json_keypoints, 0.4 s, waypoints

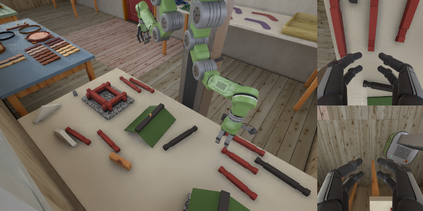R 69 -498 110, 0 0 -100, -34 94 0, 33, tips 19 -25 146, 18 24 146, -18 24 147, -18 -24 147. L 173 543 86, 1 -1 -100, 94 33 0, 38, tips 18 27 147, 18 -27 147, -18 -27 147, -18 27 147. Base. Camera 670 801 756, -36 -62 -70, -87 49 0
{"right": {"points": [68.3, -497.6, 229.9, 77.7, -522.6, 110.0, 59.5, -472.9, 109.9], "thumb": [18.9, -24.6, 146.1], "index": [18.4, 24.3, 146.5], "middle": [-18.4, 24.3, 146.7], "ring": [-18.4, -24.3, 146.6]}, "left": {"points": [172.7, 544.4, 205.7, 200.7, 553.2, 85.7, 146.0, 533.7, 85.6], "thumb": [18.4, 26.9, 146.7], "index": [18.4, -27.2, 146.9], "middle": [-18.4, -26.9, 146.6], "ring": [-18.4, 27.4, 146.8]}, "base": [0.0, 0.0, 0.000]}

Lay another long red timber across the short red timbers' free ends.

{"right": {"points": [68.0, -497.4, 230.0, 77.3, -522.5, 110.1, 59.0, -472.7, 109.9], "thumb": [18.9, -24.7, 146.1], "index": [18.4, 24.2, 146.4], "middle": [-18.4, 24.4, 146.6], "ring": [-18.4, -24.1, 146.5]}, "left": {"points": [57.8, 570.1, 174.0, 84.6, 579.6, 53.9, 30.1, 560.4, 54.1], "thumb": [18.4, 26.3, 146.7], "index": [18.4, -26.7, 146.8], "middle": [-18.4, -26.4, 146.6], "ring": [-18.4, 27.5, 146.8]}, "base": [0.1, 0.0, 0.000]}
